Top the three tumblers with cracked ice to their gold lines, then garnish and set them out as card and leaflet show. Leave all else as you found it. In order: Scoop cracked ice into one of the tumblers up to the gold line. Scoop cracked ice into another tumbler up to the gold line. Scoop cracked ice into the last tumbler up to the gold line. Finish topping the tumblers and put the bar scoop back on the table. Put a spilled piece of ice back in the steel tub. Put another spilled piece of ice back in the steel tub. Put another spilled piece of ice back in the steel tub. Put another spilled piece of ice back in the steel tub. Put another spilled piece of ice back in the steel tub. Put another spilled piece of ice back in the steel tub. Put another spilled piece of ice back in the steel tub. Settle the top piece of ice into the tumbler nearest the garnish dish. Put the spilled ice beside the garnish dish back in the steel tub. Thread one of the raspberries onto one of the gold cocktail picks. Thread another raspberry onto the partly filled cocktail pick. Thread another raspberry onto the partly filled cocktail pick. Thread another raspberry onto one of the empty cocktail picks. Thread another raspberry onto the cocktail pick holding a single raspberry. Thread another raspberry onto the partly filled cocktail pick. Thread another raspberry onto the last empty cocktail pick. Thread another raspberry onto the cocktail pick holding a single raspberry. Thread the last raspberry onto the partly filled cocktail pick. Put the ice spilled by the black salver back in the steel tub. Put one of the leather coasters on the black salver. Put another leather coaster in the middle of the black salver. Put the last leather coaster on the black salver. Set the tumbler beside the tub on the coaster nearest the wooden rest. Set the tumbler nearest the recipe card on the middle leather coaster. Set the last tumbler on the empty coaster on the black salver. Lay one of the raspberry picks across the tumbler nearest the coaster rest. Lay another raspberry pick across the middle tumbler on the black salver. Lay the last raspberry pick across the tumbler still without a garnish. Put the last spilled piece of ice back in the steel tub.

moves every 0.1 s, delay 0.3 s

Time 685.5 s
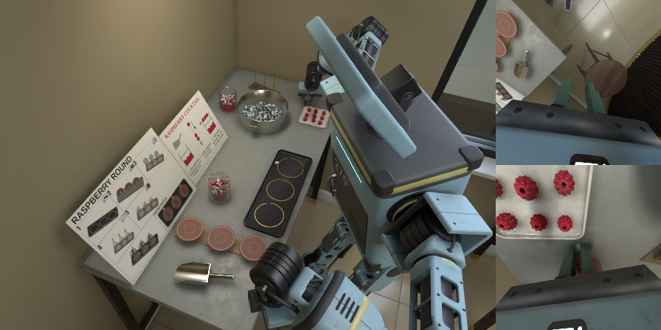C547 R573775606502596527400500507011e610663561 L512700323500600500522500402028e577665286

hold
hold
hold
hold
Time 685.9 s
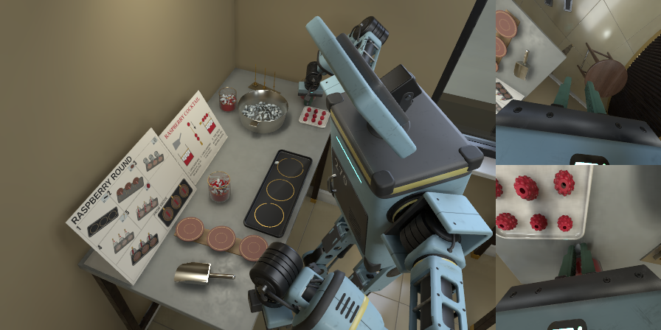C547 R573775606502596527400500507011e610663561 L512700323500600500522500402028e577665286

hold
hold
hold
hold
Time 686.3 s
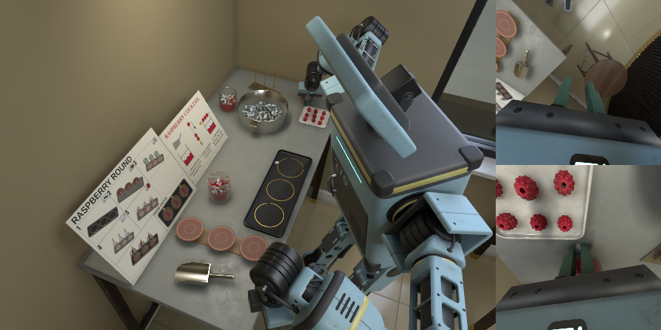C547 R573775606502596527400500507011e610663561 L512700323500600500522500402028e577665286

hold
R500499500
R500497499
R500493498
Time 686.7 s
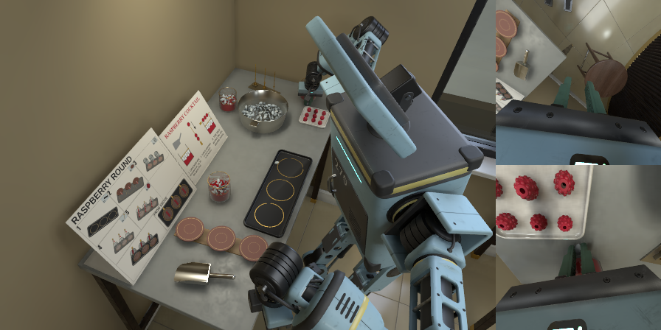C547 R573775606502596527400500507011e610663561 L512700323500600500522500402028e577665286

R500487497
R500481496
R500476494
R499473493e511484489
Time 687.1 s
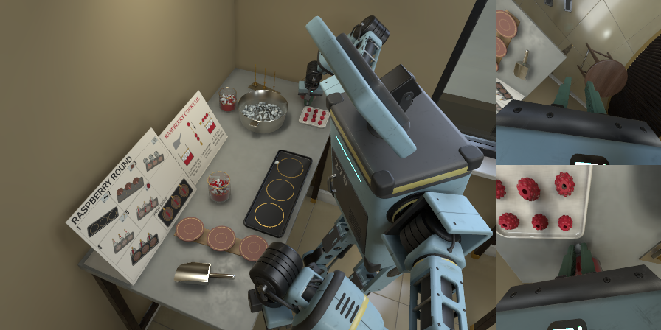C547 R573774606502596527400500507011e611661561 L512700323500600500522500402028e577665286

R497472493
R493473492498500500500
R481479491495498501500
R467485490493496501500
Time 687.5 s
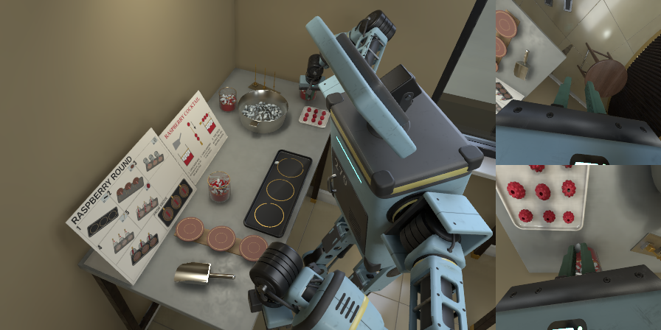C547 R573763603502596527400500507011e614655557 L512700323500600500522500402028e577665286

R458488488491495500500e485506510
R453489484490495500500e483510512
R453489479490495501500
R455491474491494500500
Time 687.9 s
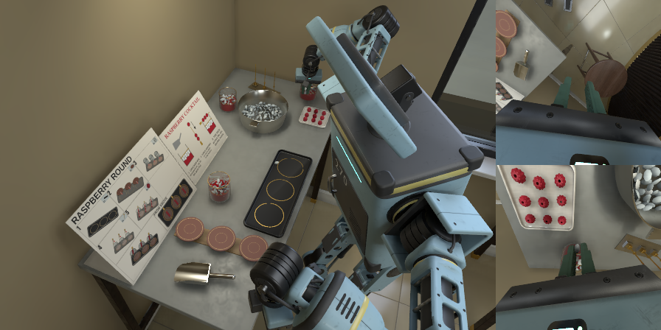C547 R567754600501597523400499505011e613650555 L512700323500600500522500402028e577665286

R456496473493495500500
R457503476495495500500
R464513483496496500500
R474521489497498499500
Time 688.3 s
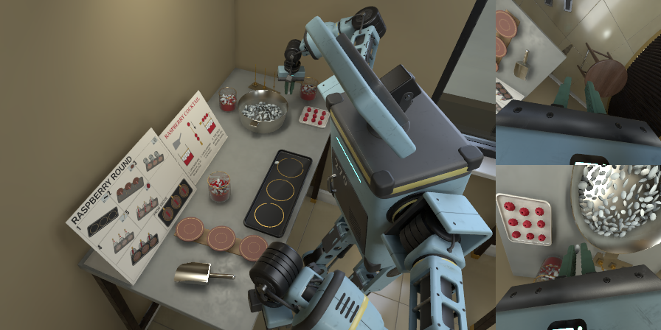C547 R547749592499600509400499497011e605654560 L512700323500600500522500402028e577665286

R486526494499499500500e482516508
R495527498
R499521500
R500513500
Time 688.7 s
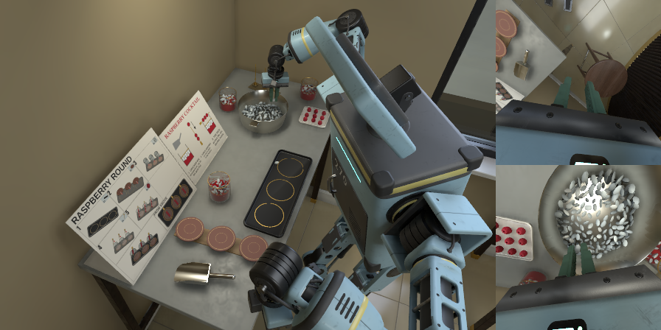C547 R529754582500600500400500490011e592659565 L512700323500600500522500402028e577665286

R500506500
hold
hold
hold
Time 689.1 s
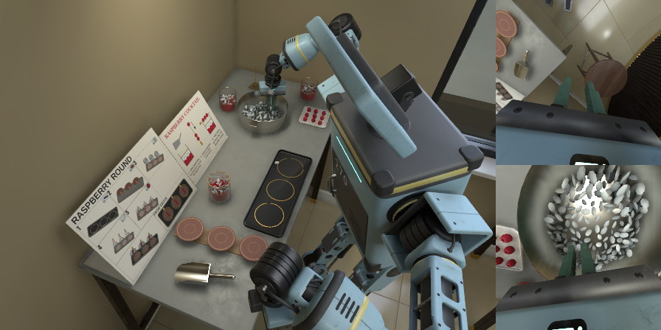C547 R527763581500600500400500490011e588663567 L512700323500600500522500402028e577665286

hold
hold
R500500500500500500513
hold
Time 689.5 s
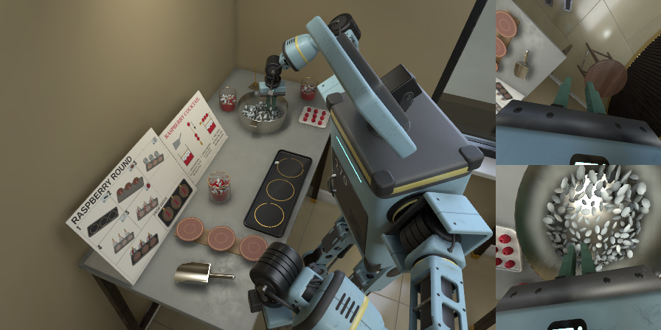C547 R527764581500600500400500490011e588663567 L512700323500600500522500402028e577665286

hold
hold
hold
hold
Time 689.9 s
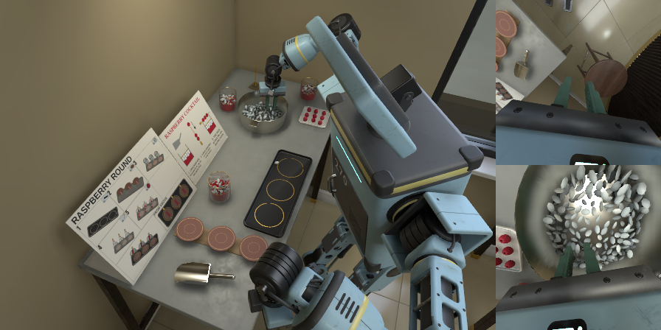C547 R527764581500600500400500490024e588663567 L512700323500600500522500402028e577665286

hold
hold
hold
hold
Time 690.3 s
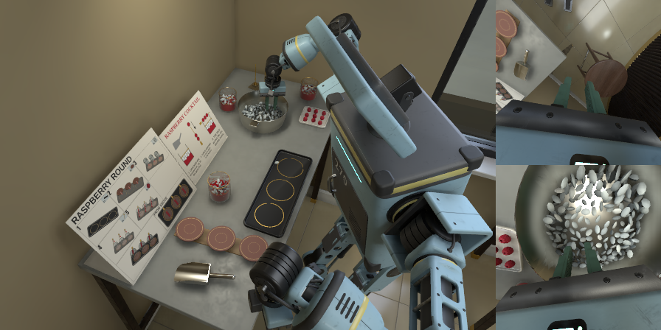C547 R527764581500600500400500490024e588663567 L512700323500600500522500402028e577665286

hold
R500492500
R500482500
R500469500
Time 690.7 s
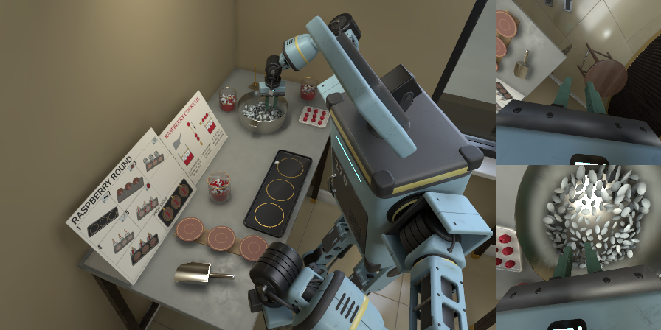C547 R527764581500600500400500490024e588663567 L512700323500600500522500402028e577665286

R501458500
R501452500e518488493
R500454500499499500500e516491494
R500465500e510493495
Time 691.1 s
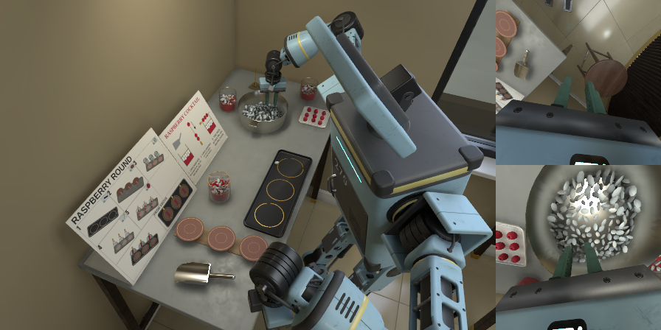C547 R527756581500600501400500490024e591660566 L512700323500600500522500402028e577665286

R500478500
R500490500
hold
hold
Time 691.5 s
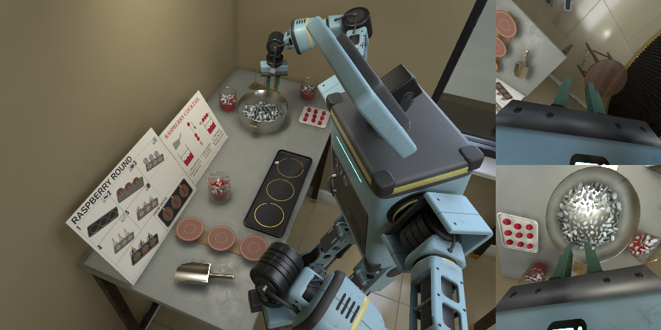C547 R527737581499600500401499489024e598655563 L512700323500600500522500402028e577665286

hold
B500498497
B502492488
B504484475
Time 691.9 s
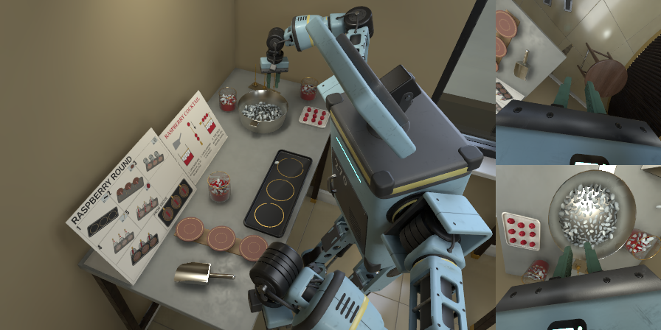C547 R527734581500600500401500489024e598655563 L512700323500600500522500402028e577665286

B505476464
B505472457
B506470455
B506472457
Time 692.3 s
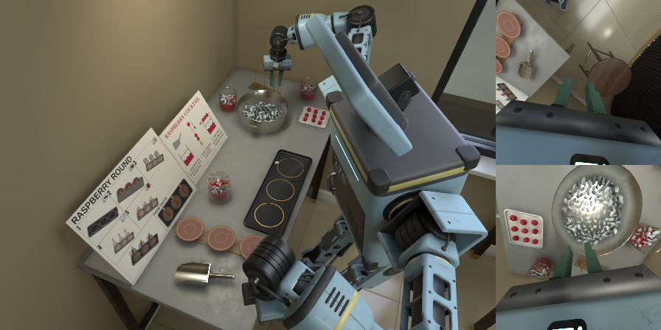C547 R532733586500600501400500493024e602655566 L507700328500600501518501402028e570665290

B505476464
B503483474
B501492486
hold
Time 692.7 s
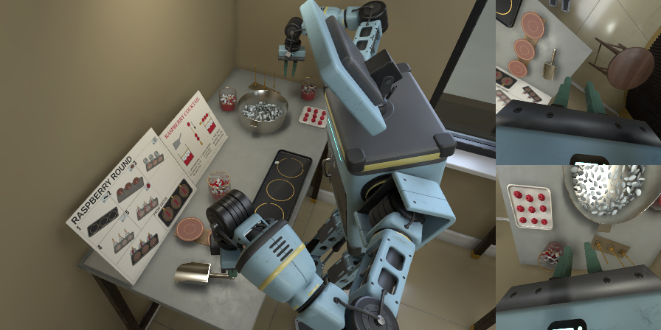C547 R549734607500600500400500507024e616655576 L490700355500600500505500400028e547665307

R500498497
hold
hold
hold
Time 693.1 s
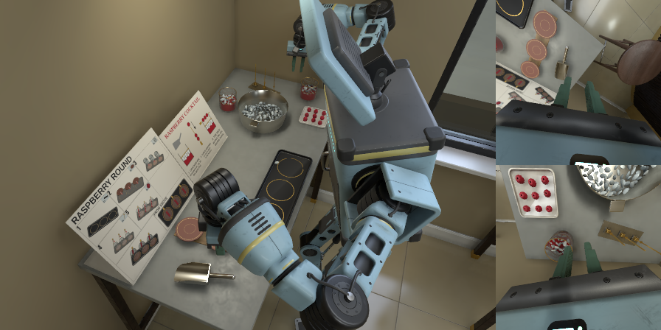C547 R557734613500600500401500512024e622655579 L485700365500600500499500400028e539665314

hold
hold
hold
hold
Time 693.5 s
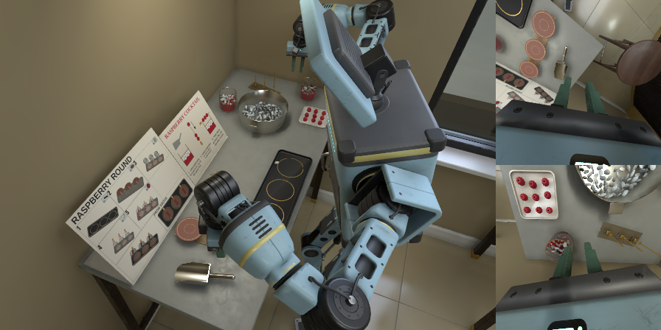C547 R556734613500600500401500512024e622655579 L485700364500600500500500400028e540665313

R501501500
R504504495500498500500
R507509488500495500503
R513516479500492500500
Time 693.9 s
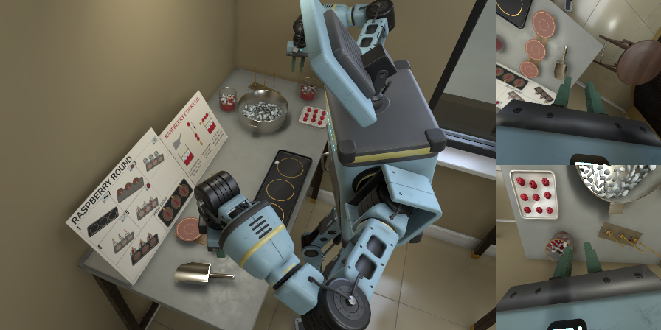C547 R557734613500600500401500512024e622655579 L485700364500600500500500400028e540665313

R519522472500489500504
R522525468500487500500
R523527466500486500500
R524527465500486500500e514499490
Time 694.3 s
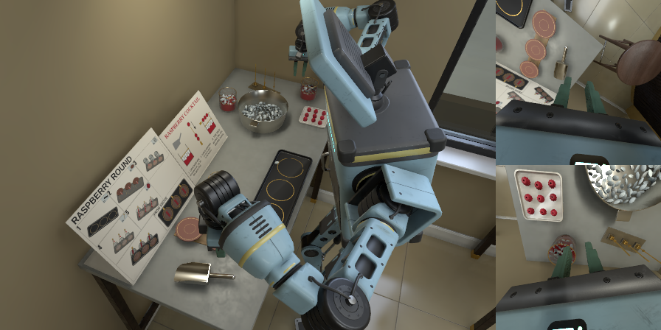C547 R560738607500600500400500504027e624654577 L485700364500600500500500400028e540665313

R523527466500486500500e513500491
R522526467500487500500e509500493
R521524469500488500500
R515517477500491500500
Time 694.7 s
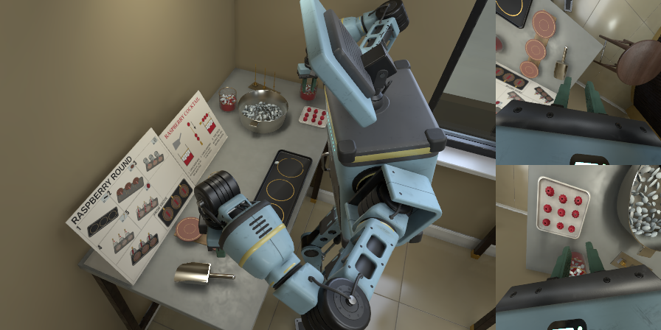C547 R570750593500600500401500483028e631652573 L485700364500600500500500400028e540665313

R510511486500494500500
R505506493
hold
hold
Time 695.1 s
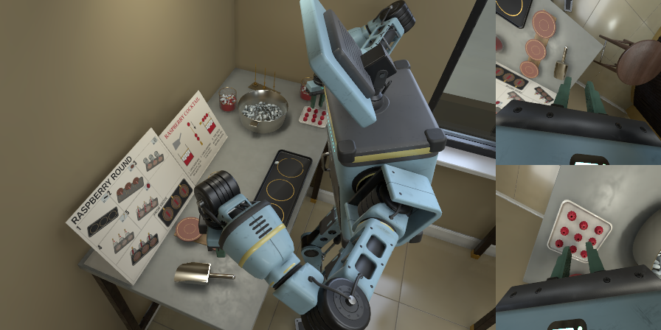C547 R579760580500600500406500466028e634652570 L485700364500600500500500400028e540665313

hold
R498500503
R497500505
R497500506
R497500506
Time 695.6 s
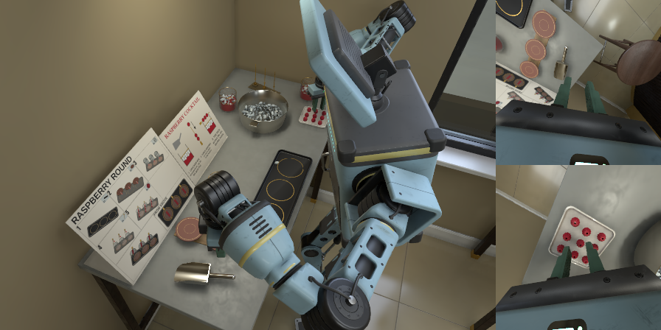C547 R580762578500600500407500464028e634652570 L485700364500600500500500400028e540665313

hold
hold
hold
R500499499
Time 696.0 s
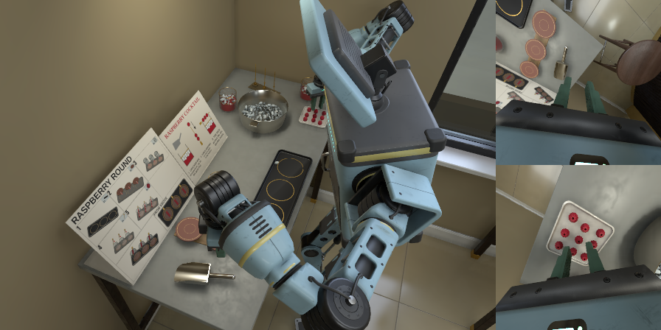C547 R579762580500600500407500464028e633653571 L485700364500600500500500400028e540665313

hold
R500498499
hold
R500499500
hold
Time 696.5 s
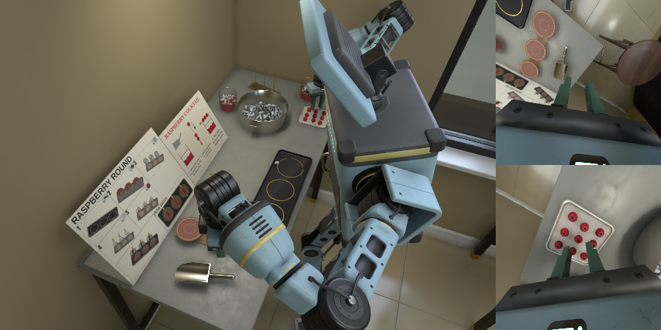C547 R579761580500600500407500464028e633653571 L485700364500600500500500400028e540665313

hold
R500504500
R500509500
R500514500e496510507
R500518500e495512509
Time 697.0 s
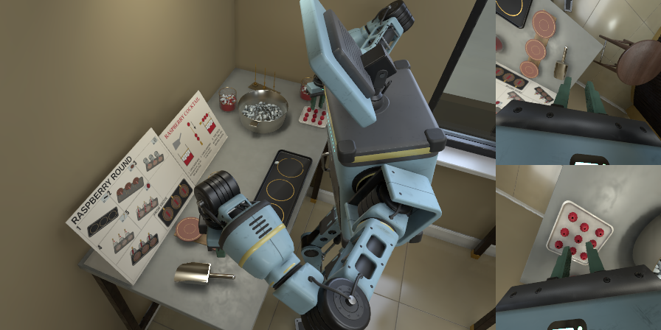C547 R578761580500600500407500464028e633652571 L485700364500600500500500400028e540665313

R500517500e493511509
R500515500e493509508
R500511500500499499500e495507505
R500507500
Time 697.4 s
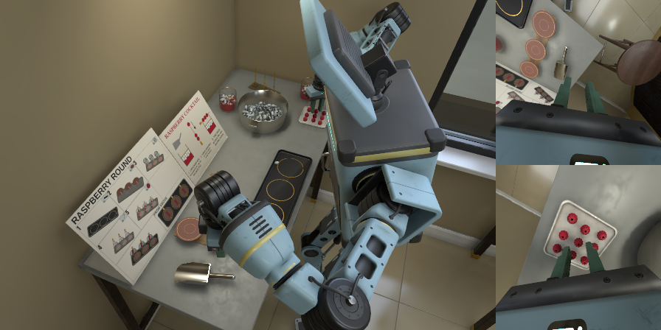C547 R579767580500600500407500464028e631656574 L485700364500600500500500400028e540665313

R500503500500500500500
hold
hold
hold
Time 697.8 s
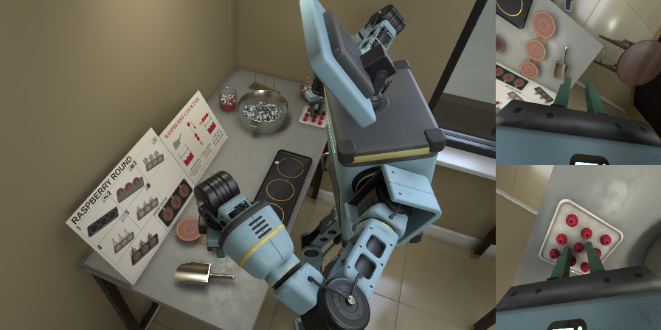C547 R579772580501600500407501463028e628659576 L485700364500600500500500400028e539665313

R500501500
R500503500
R500504500
R499505500
R499505500
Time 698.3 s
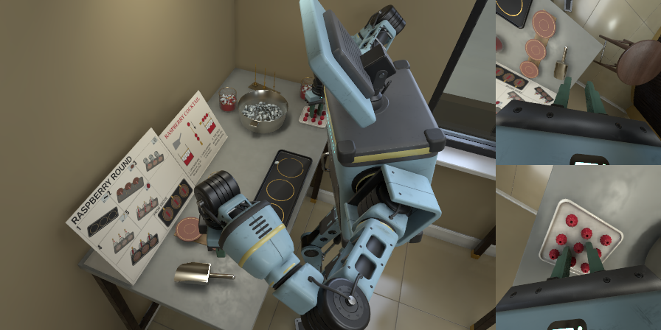C547 R579772580500600500407500463028e628659576 L485700364500600500500500400028e540665313

R500505500
R501505500
R500500500
hold
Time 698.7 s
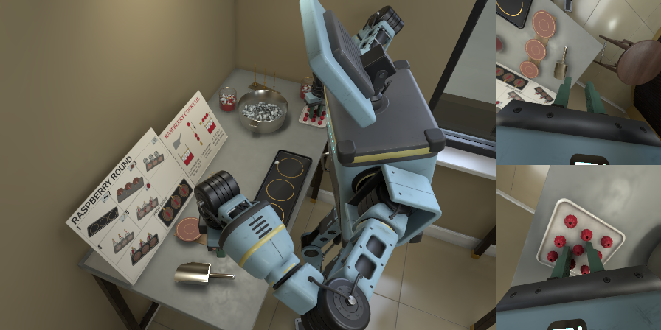C547 R578774580500600500407500463028e627660578 L485700364500600500500500400028e540665313

hold
hold
hold
hold
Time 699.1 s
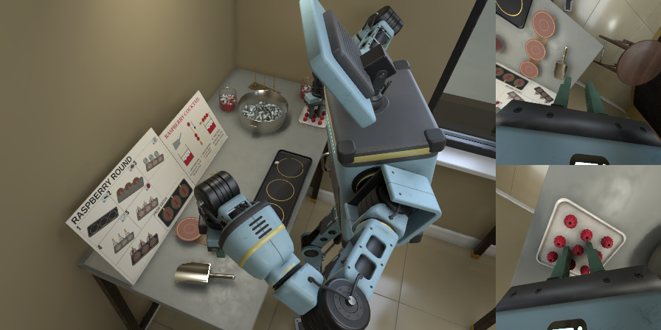C547 R578774580500600500407500463028e627661578 L485700364500600500500500400028e539665313

R501499500
R501498500
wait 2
R500500500500500500497
hold
